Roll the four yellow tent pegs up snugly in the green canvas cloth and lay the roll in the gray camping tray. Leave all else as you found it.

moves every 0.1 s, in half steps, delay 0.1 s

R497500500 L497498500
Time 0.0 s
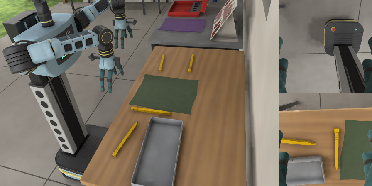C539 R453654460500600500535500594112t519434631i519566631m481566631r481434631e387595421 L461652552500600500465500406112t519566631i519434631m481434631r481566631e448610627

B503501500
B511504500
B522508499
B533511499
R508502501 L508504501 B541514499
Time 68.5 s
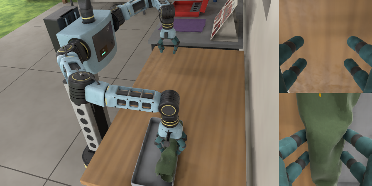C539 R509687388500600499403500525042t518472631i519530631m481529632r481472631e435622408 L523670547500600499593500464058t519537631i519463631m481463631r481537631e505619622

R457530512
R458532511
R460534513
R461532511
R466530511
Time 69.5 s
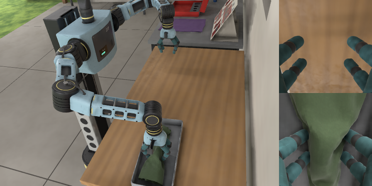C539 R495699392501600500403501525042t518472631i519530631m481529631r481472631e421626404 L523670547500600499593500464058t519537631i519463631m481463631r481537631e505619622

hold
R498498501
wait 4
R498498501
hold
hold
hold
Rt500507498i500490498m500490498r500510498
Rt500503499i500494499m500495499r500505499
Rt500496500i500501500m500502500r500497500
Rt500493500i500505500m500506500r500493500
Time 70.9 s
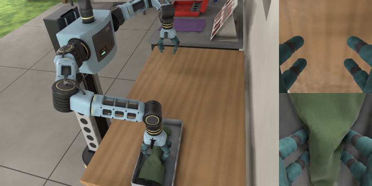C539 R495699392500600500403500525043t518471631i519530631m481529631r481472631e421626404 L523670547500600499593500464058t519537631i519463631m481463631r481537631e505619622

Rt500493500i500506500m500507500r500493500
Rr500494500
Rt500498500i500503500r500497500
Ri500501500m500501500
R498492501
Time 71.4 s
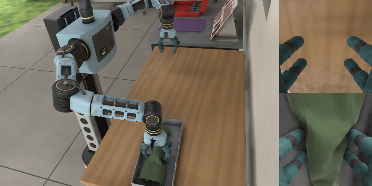C539 R495699392500600500403501525055t518464631i519536631m481535631r481464631e421626404 L523670547500600499593500464058t519537631i519463631m481463631r481537631e505619622

R497474502t500501500
R496454501
R496438498
R493430488
R489428466
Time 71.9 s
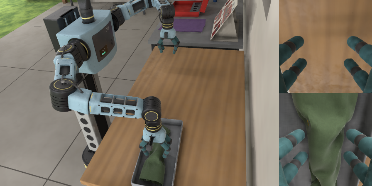C539 R495693391501600499403501525055t518465631i519536631m481536631r481464631e420624404 L523670547500600499593500464058t519537631i519463631m481463631r481537631e505619622

R484428442
R479434421
R473440408
R471444402
R470444400
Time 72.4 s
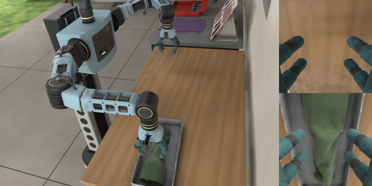C539 R492679379501600500403501525055t518465631i519536631m481536631r481464631e419621404 L523670547500600499593500464058t519537631i519463631m481463631r481537631e505619622

R470444400
R473450410
R483466440
R491484472
hold
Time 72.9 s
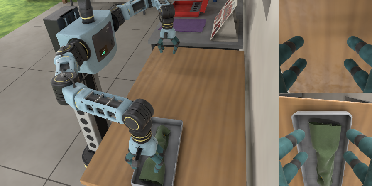C539 R487668359501600501403501525055t518465631i519536631m481536631r481464631e425619405 L523670547500600500593500464058t519537631i519463631m481463631r481537631e505619622

hold
hold
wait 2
R498498504
hold
hold
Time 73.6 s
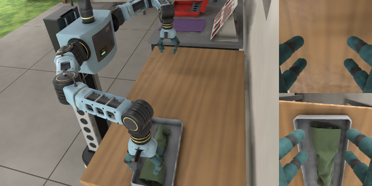C539 R486668358500600500403501525055t518465631i519536631m481536631r481464631e426618405 L523670547500600500593500464058t519537631i519463631m481463631r481537631e505619622

hold
R500498503
hold
hold
hold
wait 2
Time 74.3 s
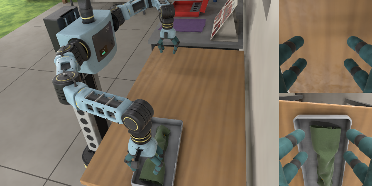C539 R486668358500600500403501525055t518465631i519536631m481536631r481464631e426618405 L523670547500600500593500464058t519537631i519463631m481463631r481537631e505619622

hold
hold
hold
hold
hold
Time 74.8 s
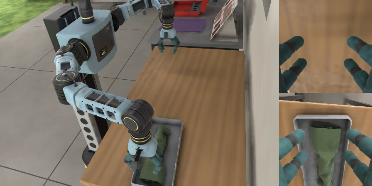C539 R486668358500600500403501525055t518465631i519536631m481536631r481464631e426618405 L523670547500600499593500464058t519537631i519463631m481463631r481537631e505619622

done
